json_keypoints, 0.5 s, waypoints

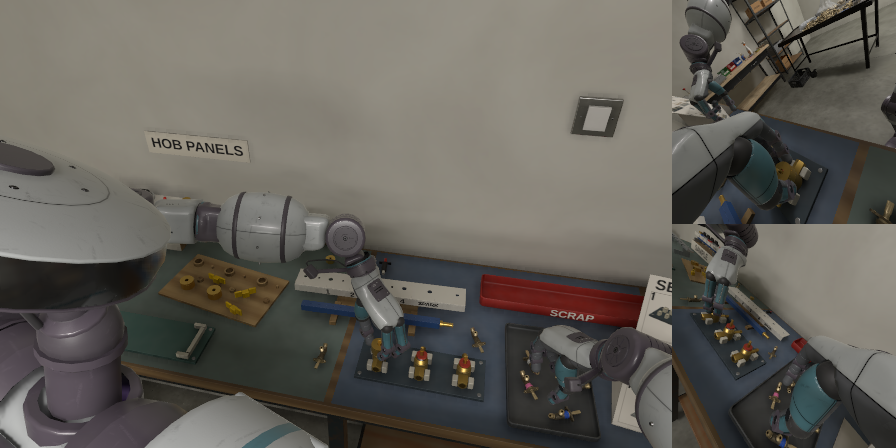R 688 -323 98, 3 12 -99, 70 70 11, 28, tips 21 24 153, 22 91 155, 9 54 93. L 617 1 63, 2 0 -100, 23 97 0, 26, tips 22 -33 153, 33 -78 154, 9 -81 154. Base. Camera -62 -386 954, 66 47 -59, 56 -83 -3
{"right": {"points": [684.8, -337.1, 216.8, 671.3, -339.6, 95.2, 705.0, -305.7, 100.2], "thumb": [21.1, 24.5, 153.4], "index": [21.7, 91.5, 154.6], "middle": [8.8, 54.4, 92.7]}, "left": {"points": [615.6, 1.2, 182.6, 622.8, 23.6, 62.7, 612.0, -21.5, 62.6], "thumb": [21.7, -32.8, 153.3], "index": [33.3, -78.0, 154.3], "middle": [8.8, -81.3, 153.6]}, "base": [0.0, 0.0, 0.000]}

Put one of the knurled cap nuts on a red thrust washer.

{"right": {"points": [685.4, -337.4, 217.2, 671.9, -339.9, 95.5, 705.7, -305.9, 100.7], "thumb": [21.2, 25.3, 153.0], "index": [21.6, 90.8, 154.6], "middle": [8.8, 54.6, 92.8]}, "left": {"points": [618.2, 1.9, 180.6, 634.7, 5.9, 60.7, 603.9, -2.0, 60.5], "thumb": [22.0, -48.9, 149.4], "index": [32.3, -69.3, 152.0], "middle": [9.1, -76.4, 151.9]}, "base": [0.1, 0.0, 0.000]}
